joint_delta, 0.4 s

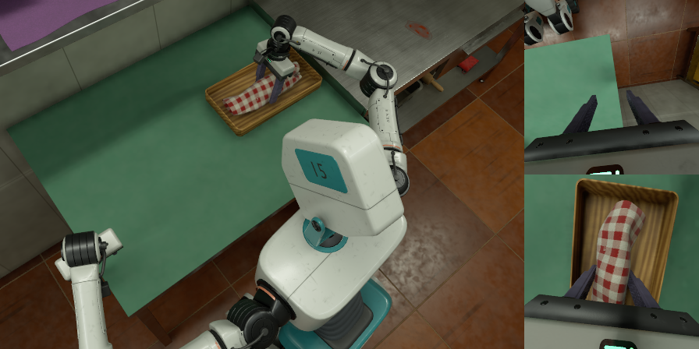R joints 98 50 -89 73 -81 94 -57, 550 -334 26, 3 13 -99, 99 -16 0, 69. L joints 124 77 -96 109 -80 100 -155, 425 388 127, 25 -4 -97, 14 99 0, 70. Torso joints 241. Base. Camera -26 396 1235, 27 -37 -89, -71 -70 7

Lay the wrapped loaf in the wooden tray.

R498503500506500499502497 B500500500
